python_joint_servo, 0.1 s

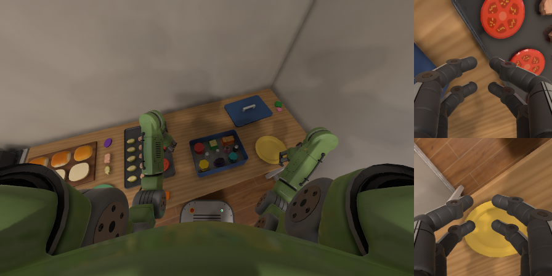R joints 40 -18 44 89 117 152 2, 346 -417 124, 0 0 -100, 27 96 0, 22, tips 18 -19 147, 18 19 147, -18 19 146, -18 -19 146. L joints 4 -17 42 90 116 153 5, 428 220 123, 0 -1 -100, 29 96 0, 14, tips 19 15 147, 18 -15 147, -18 -15 147, -18 15 147. Torso joints 751. Base. Head 0 60. Camera 97 3 820, 50 0 -87, 0 -100 0
right.servo_j([0.700, -0.321, 0.768, 1.551, 2.038, 2.655, 0.036])
right.gripper.move(0.022)
right.move_thumb(0.018, -0.019, 0.147)
right.move_index(0.018, 0.019, 0.147)
right.move_middle(-0.018, 0.019, 0.146)
right.move_ring(-0.018, -0.019, 0.146)
left.servo_j([0.062, -0.292, 0.730, 1.567, 2.021, 2.672, 0.091])
left.gripper.move(0.014)
left.move_thumb(0.019, 0.015, 0.147)
left.move_index(0.018, -0.015, 0.147)
left.move_middle(-0.018, -0.015, 0.147)
left.move_ring(-0.018, 0.015, 0.147)
torso.move(0.751)
base.move(0.000, 0.000, 0.000)
head.move(0.001, 1.052)

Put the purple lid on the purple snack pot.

right.servo_j([0.702, -0.319, 0.767, 1.549, 2.039, 2.654, 0.035])
right.move_thumb(0.018, -0.019, 0.146)
left.servo_j([0.059, -0.294, 0.731, 1.569, 2.019, 2.673, 0.093])
base.move(0.021, 0.045, -0.094)
